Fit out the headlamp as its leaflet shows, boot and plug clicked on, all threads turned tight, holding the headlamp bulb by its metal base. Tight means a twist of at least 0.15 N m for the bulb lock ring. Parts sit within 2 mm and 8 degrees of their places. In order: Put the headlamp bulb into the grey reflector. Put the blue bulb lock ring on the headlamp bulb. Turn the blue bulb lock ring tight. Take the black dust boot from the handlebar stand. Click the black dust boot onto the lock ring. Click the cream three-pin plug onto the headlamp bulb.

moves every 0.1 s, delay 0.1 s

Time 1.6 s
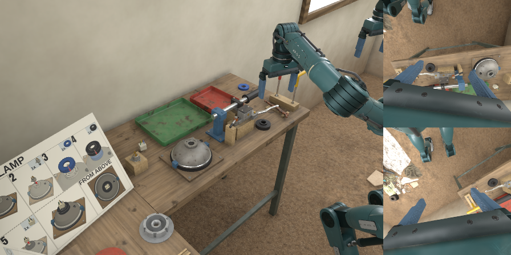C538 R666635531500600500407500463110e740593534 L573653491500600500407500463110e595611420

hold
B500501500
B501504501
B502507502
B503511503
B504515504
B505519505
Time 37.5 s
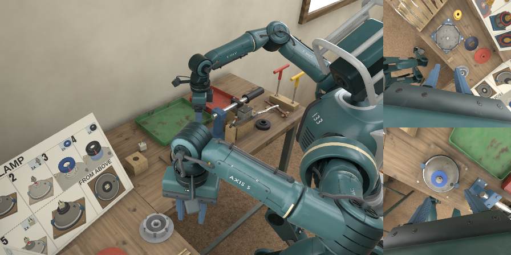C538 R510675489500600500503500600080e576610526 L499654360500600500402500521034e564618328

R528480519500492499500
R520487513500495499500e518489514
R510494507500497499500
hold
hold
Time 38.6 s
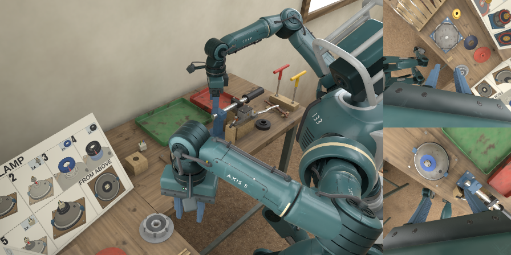C538 R520669496500600500497501600080e587605533 L496654362500600500403500524034e558618329

B501518454
B501521446
B502524438
B503527431
B503529427
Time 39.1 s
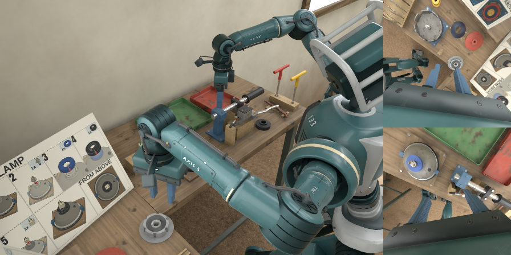C538 R528669506500600499517501599080e601605529 L477654380500600500410500543034e530618335

B503530424
B503530422
B503530421
B503530422
B503529425
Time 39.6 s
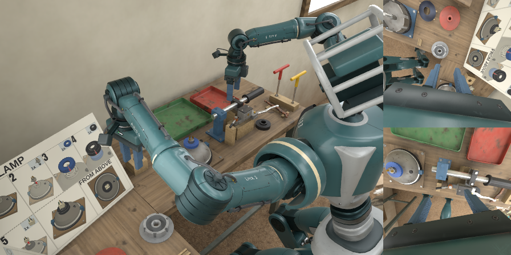C538 R542669517500600499545501589080e619605517 L457654411500600500426500567034e494618353

B503527430
B502525436
B502522443
B501519451
B501516460
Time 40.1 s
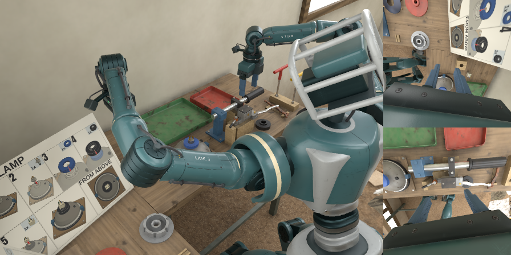C538 R556669523500600499566501575080e631605505 L447654441500600500445500583034e471618375

B500512470
B500508480
B500503491
hold
hold
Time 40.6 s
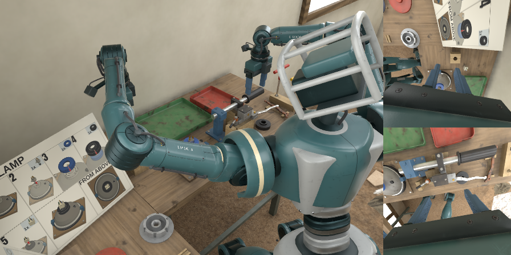C538 R562669524500600499572501570080e633605501 L446654452500600500452500588034e465618381

hold
hold
hold
R508499502504499504500
R517499504507499507500
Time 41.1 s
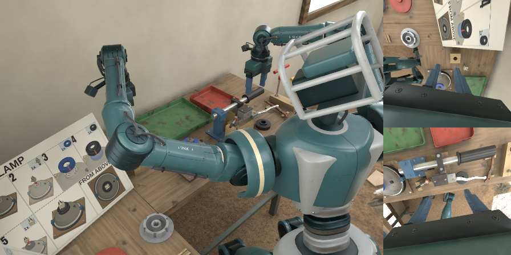C538 R563669525498600502571500570080e636605501 L446654452500600500452500588034e465618381

R526508504509498509500
R530522505509497509500
R527533505508497508500
R522540505508497508500
R518543504508497509500
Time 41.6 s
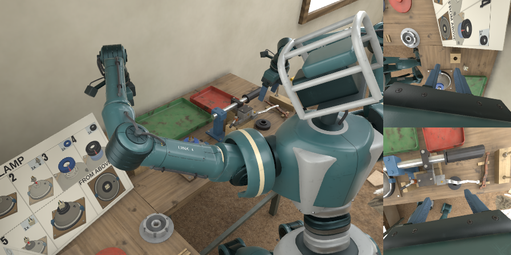C538 R576682527481597518568500574080e658608500 L446654452500600500452500588034e465618381

R517543503508496509500e533532510
R516542503508496509500e536546513
R514539504508497509500e533545509
R510530503508498509500e528538503
R506520502508499509500e524530499
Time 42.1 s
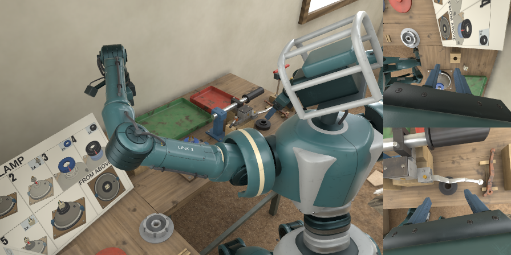C538 R584703528463588530563500578080e675628504 L446654452500600500452500588034e465618381

R503510502505499506500e515518498
R501503501e506506499
Re500501500
hold
hold
hold
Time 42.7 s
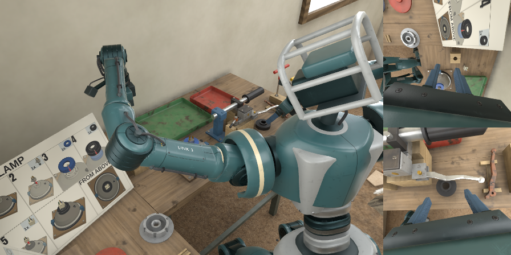C538 R585705529458585533562500578080e679633504 L446654452500600500452500588034e465618381

R496506502
R492512505
R490516507
R490517507
R491518507
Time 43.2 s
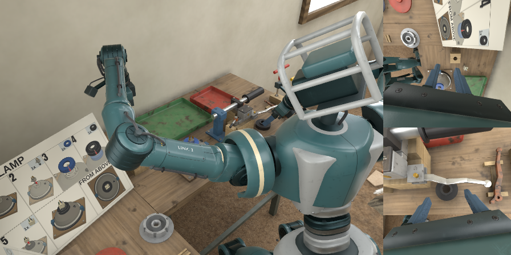C538 R581712531458585533562500578080e673636508 L446654452500600500452500588034e465618381

R492517507
R493514506
R494512504
R496507503
hold
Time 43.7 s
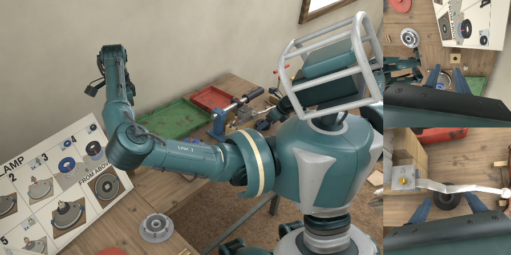C538 R577719534458585533562500578080e669640511 L446654452500600500452500588034e465618381

hold
R500500499500500500460
R500500500500500500460
R500500500500500500460
R500500500500500500460
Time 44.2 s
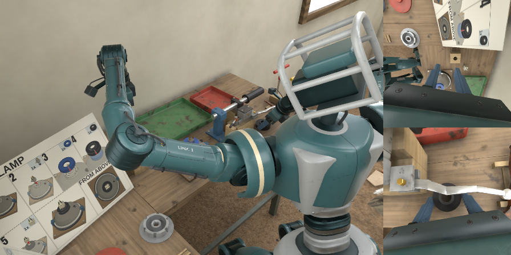C538 R577719534458585533562500578063e669640511 L446654452500600500452500588034e465618381

R500500500500500500490
R500500500500500500490
R500500500500500500490
R500500500500500500490
R500500500500500500490e498496500
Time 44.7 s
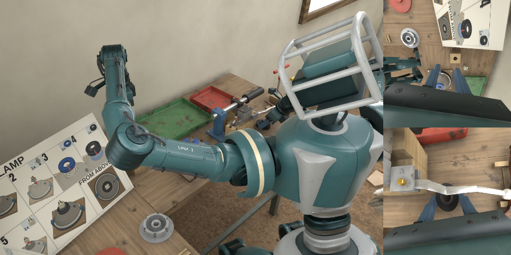C538 R577719534458585533562500578049e669640511 L446654452500600500452500588034e465618381

R500500500500500500490
R500500500500500500490
R500500500500500500490
R500500500500500500490
R500500500500500500490
R500500500500500500490
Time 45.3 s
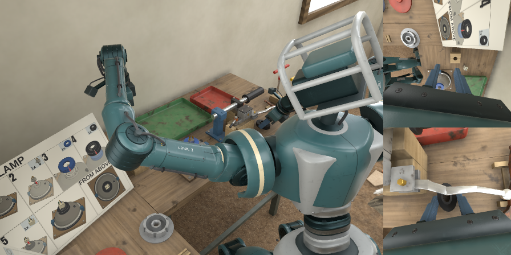C538 R577719534458585533562500578042e668639511 L446654452500600500452500588034e465618381

R501500499
R502497495
R504494491
R508494485
R511496480
R510497479
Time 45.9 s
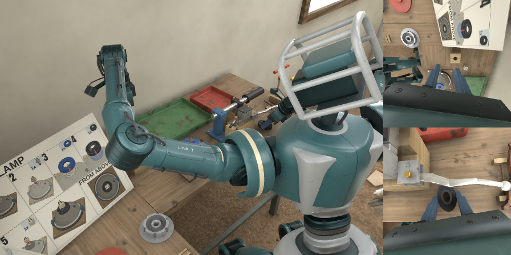C538 R580717529458585533562500578042e673639509 L446654452500600500452500588034e465618381

R509496483
R505488490500499500500e506491495
R501478496500497500500
R499467499499494499500
R498457499499492500500
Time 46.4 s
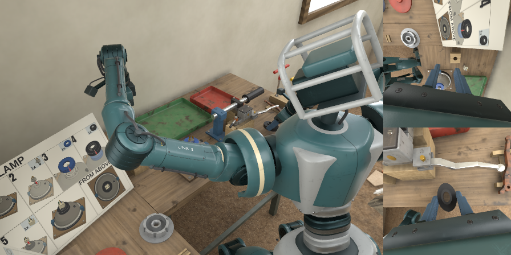C538 R583709523457585532560500580042e677634505 L446654452500600500452500588034e465618381

R493452496500490500500e506477488
R486454492500489500500e498477492
R475462488500490500500e485479500
R465472483500490500500e473482507
R458481480500490500500e464484510
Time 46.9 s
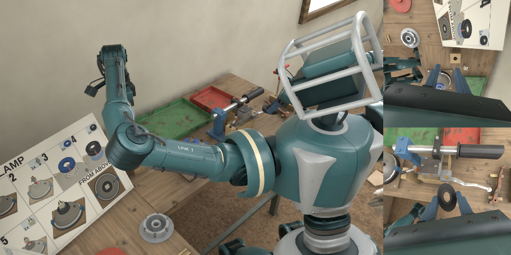C538 R575686519453585523544500590042e672622503 L446654452500600500452500588034e465618381

R456488478500490500500e460486510
R455493478500490501500e458490509
R454494478500490501500e457493508
R454495478500490500500e456495506
R455496477500490500500e456497504
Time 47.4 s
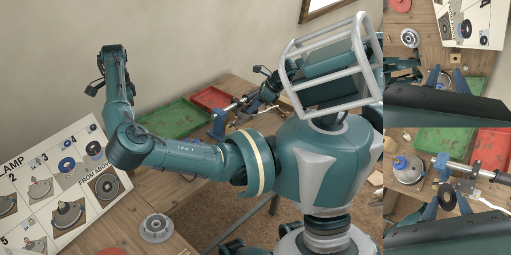C538 R550681507449585514526500597042e649617508 L446654452500600500452500588034e465618381

R455497477500490501500e456501502
R455499478500490501500e456503500
R455503478500490501500e455506498
R455506478500490501500
R456509478500490500500
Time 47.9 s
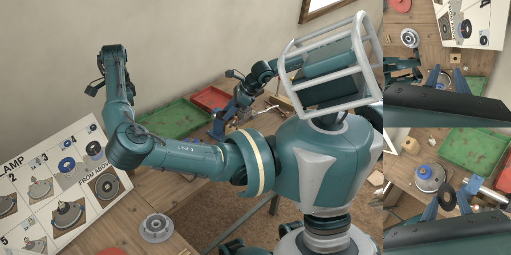C538 R525681495447585504507500600042e624619508 L446654452500600500452500588034e465618381

R456512478500490500500
R458515479500490501500
R461516481500490501500
R470514486500493501500
R480510491501495500500
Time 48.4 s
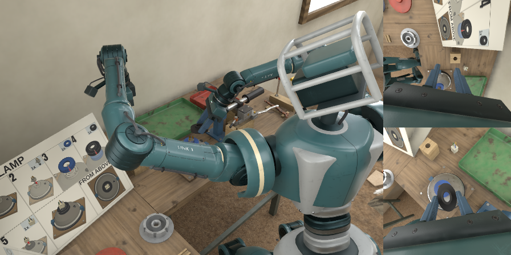C538 R502688483448585493488501599042e603629504 L446654452500600500452500588034e465618381

R491505496
hold
R500500501
R500500501
hold
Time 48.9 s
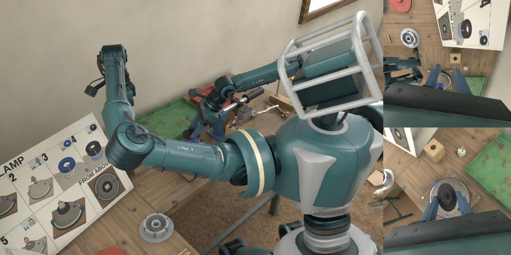C538 R499690482448585493485500599042e600631503 L446654452500600500452500588034e465618381

hold
R499502498
R498505497
R499510498
R500511499
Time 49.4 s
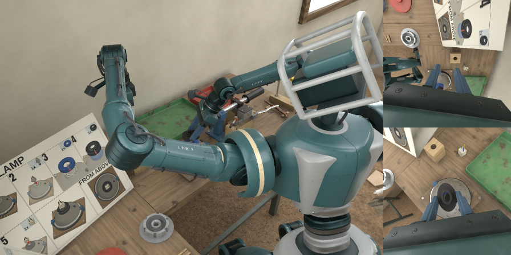C538 R498692481448585493485500599042e599632503 L446654452500600500452500588034e465618381

R500507500
hold
R500501500500500500490
R500500500500500500490
R500500500500500500490
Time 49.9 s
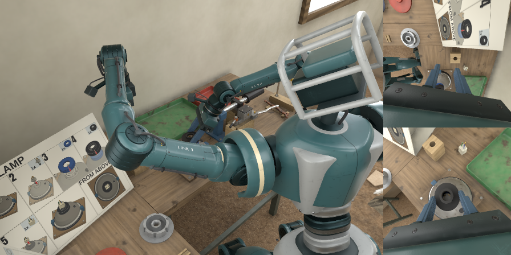C538 R498694481448585493485500599056e599633503 L446654452500600500452500588034e465618381

R500500500500500500490
R500500500500500500490
R500500500500500500490
R500500500500500500490
R500500500500500500490
R500500500500500500490
hold
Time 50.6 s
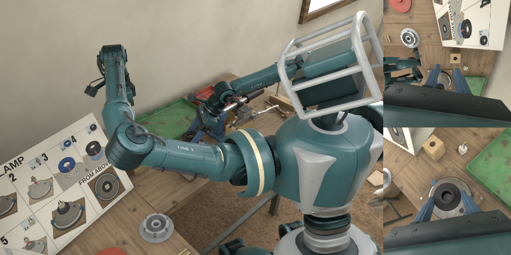C538 R498694481448585493485500599063e599633503 L446654452500600500452500588034e465618381

hold
R500499500499500503500
R500499500499500506500
R501499501499500507500
R501499500499500506500
hold
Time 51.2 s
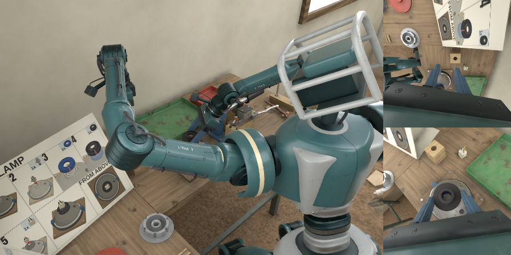C538 R498694481440580491486500599064e602633505 L446654452500600500452500588034e465618381

hold
hold
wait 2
R500506500
R500512500e498502499
R500513500
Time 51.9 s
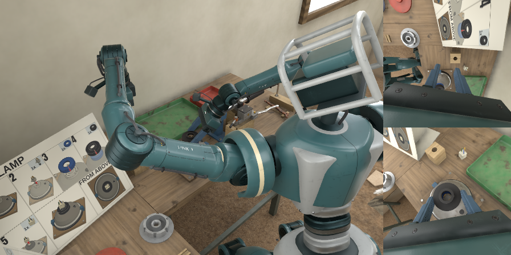C538 R498696481440579491485500599064e602634505 L446654452500600500452500588034e465618381

R500509500
R500510500
hold
hold
R499502500
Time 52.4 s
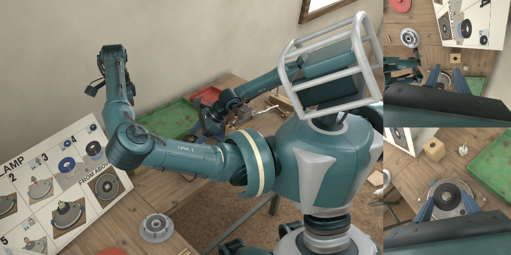C538 R499699481440579491486500599064e602634505 L446654452500600500452500588034e465618381

R500505500
R500507500
R500509499
R500511499
R500513499
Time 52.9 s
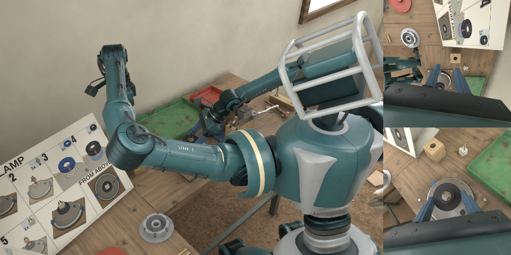C538 R499699481438578491486500599064e602635505 L446654452500600500452500588034e465618381

hold
R499513500
hold
hold
R499508500
R499504500
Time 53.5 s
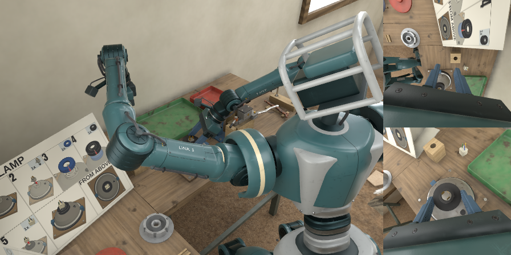C538 R499700481438578490486501599064e602635506 L447654451500600500452500588034e465618381

R499501500
R499498499
hold
hold
hold
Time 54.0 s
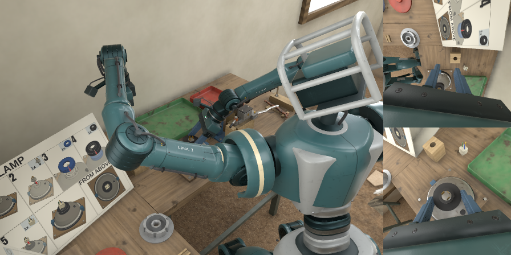C538 R499700481440579491486501599064e602635505 L446654452500600500452500588034e465618381

R500500500500500500500
hold
hold
hold
R500500500501500500514
hold
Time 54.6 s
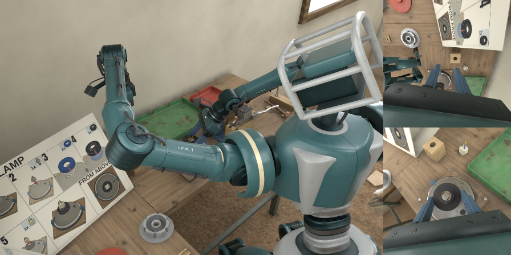C538 R499699481440579490486501599067e602635505 L446654452500600500452500588034e465618381

hold
R500500500
hold
hold
R500488500 L501499509500500500506
R499474500501500499500 L501500520
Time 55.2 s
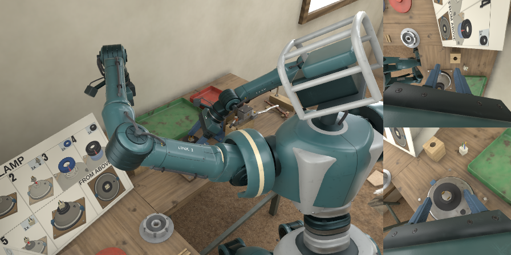C538 R499698480440579491486500599078e602634505 L446654453500600500452500588035e465617383

R501462501501500495500 L502507532
R506456500501500490500 L503517539
R522459501502500488500 L502525541
R537466503502499488500 L502529539
R546473505502500488500 L503533537
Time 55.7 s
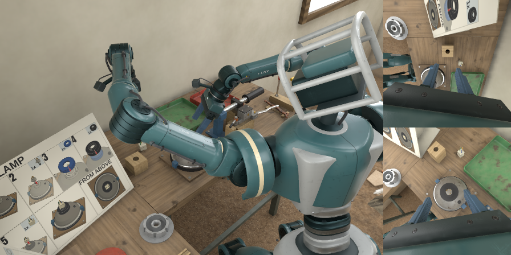C538 R508677481454588493485500599078e606622503 L448663472500600499452501588040e466611400

R550478505501500488500 L503536534
R552482505501500487500 L502539531
R553483505502500487500 L501541528
R553483505502500487500 L501543525501499500500
R553482506501500487500e531484498 L501543523
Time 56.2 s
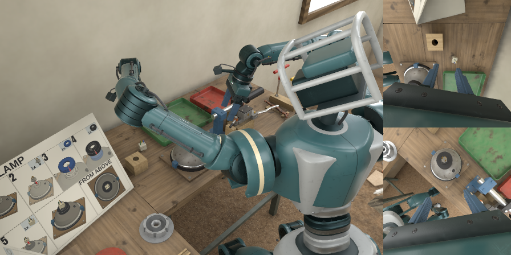C538 R536666484475597497485500599078e623613504 L449685488500600499451501587040e465615417

R553483506501500487500 L501543521
R551484505502500487500 L501541519
R541487504502500487500 L500533514e501511520
R529491503502500488500 L500523510e502507514
R515496502501500492500 L500512505
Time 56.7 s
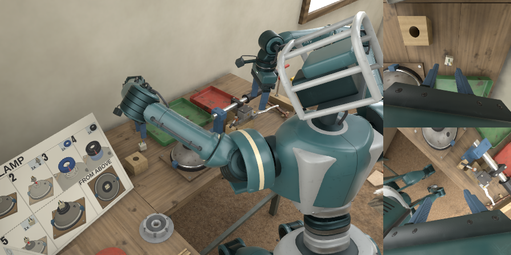C538 R559658486497600500485500599078e634607502 L450704497500600500451500587040e465621429

hold
hold
R500501500
hold
hold
L498509499
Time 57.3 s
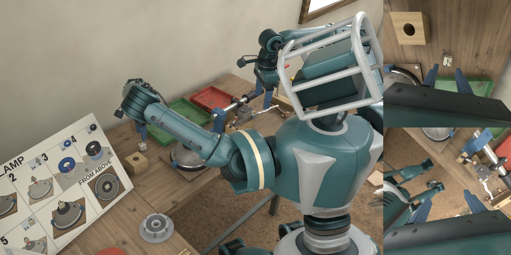C538 R560658486500600500485500599078e634606501 L450705498500600500451500587040e465622430

L497518499
L498522499
L499522500
L500521500
L500518500
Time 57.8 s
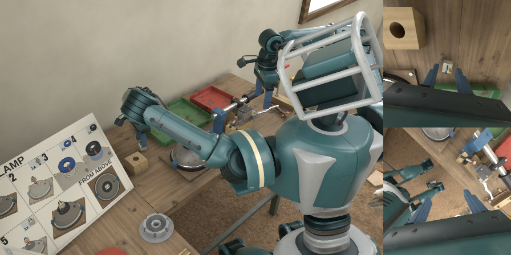C538 R560658486500600500485500599078e634606501 L449716497500600500451500587040e464627432

L500510501
hold
hold
L500500500500500499460
hold
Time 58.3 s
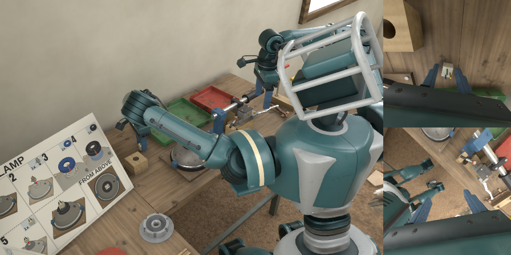C538 R560658486500600500485500599078e634606501 L449719497500600500451500587036e464628433

hold
hold
hold
hold
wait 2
L500489499500499500500
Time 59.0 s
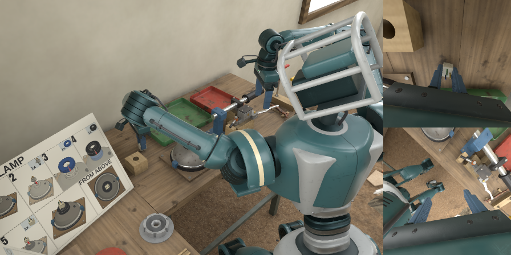C538 R560658486500600500485500599078e634606501 L449719497500600500451500587022e464628433

L503478498500498501500
L515470495500497501500
L528468491500496500500e506474485
L535467488500495500500
L539468488499495499500
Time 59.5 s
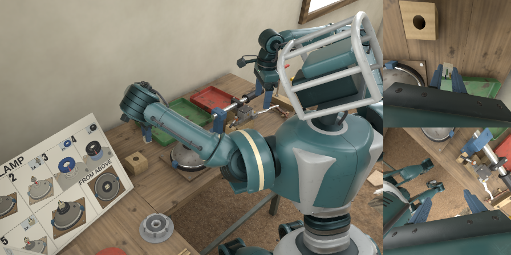C538 R560658486500600500485500599078e634606502 L459703494499600501445499584022e466617425

L540471487499495499500e505483483
L541472487499495500500e503487482
L543475486500494500500
L545480486500494499500
L546487485499495499500e504493493
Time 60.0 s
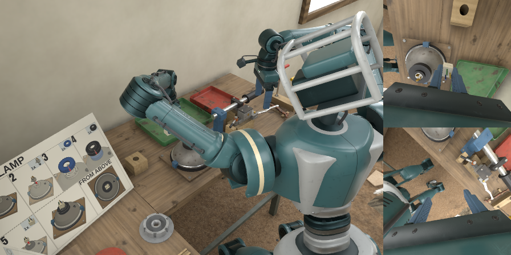C538 R560658486500600500485500599078e634606502 L482689487500600501437499578022e469608417

L545493486499496499500e503495497
L536498489499496500500e504495500
L525501492500497500500e502498502
L513502496e499501501
L504501499500500499500
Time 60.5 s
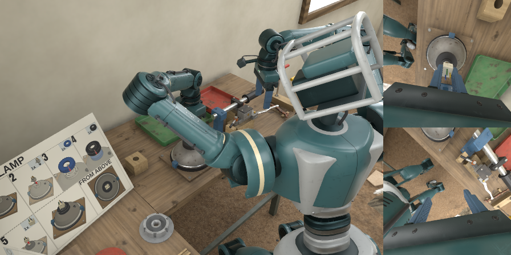C538 R560658486500600500485500599078e634606502 L498687481499600500433499574022e471606416

hold
hold
hold
L499505502
L498510504
L498511503
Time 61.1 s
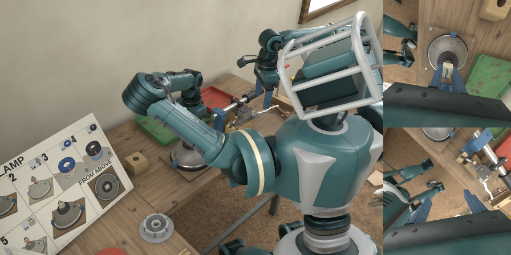C538 R560658486500600500485500599078e634606502 L498689482500600500433500574022e470607418

L499508501
L500504500
L500503500
hold
hold
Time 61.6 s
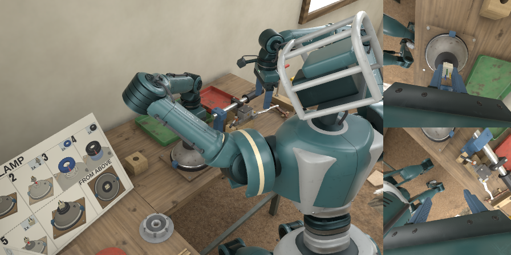C538 R560658486500600500485500599078e634606502 L498692482500600500433500574022e470607419

L500504500
L500507500
L500509499
L501511499e495508502
L501512499e493512503
L500511499e494510503
